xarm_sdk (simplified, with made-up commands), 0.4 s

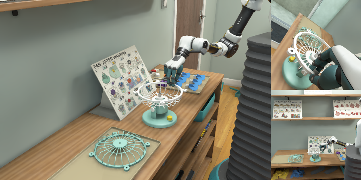R 475 -290 158, 22 6 -97, 96 18 23, 6, tips 15 37 124, 23 57 125, 6 57 126, -10 43 56, -22 41 51. Base. Camera 1295 485 627, -55 -73 -41, -79 61 -2
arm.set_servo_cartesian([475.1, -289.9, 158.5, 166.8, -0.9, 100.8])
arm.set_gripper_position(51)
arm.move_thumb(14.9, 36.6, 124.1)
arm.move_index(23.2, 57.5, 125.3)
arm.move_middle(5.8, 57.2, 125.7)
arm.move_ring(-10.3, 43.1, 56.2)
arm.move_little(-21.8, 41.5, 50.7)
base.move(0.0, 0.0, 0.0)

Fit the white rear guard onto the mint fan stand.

arm.set_servo_cartesian([473.9, -290.0, 154.2, 165.0, -0.9, 100.8])
arm.set_gripper_position(0)
arm.move_thumb(15.4, 55.9, 117.0)
arm.move_index(21.6, 47.1, 121.5)
arm.move_middle(5.2, 44.4, 118.9)
arm.move_ring(-10.6, 42.5, 55.9)
arm.move_little(-21.4, 41.5, 50.6)
base.move(-0.2, -0.1, 0.0)
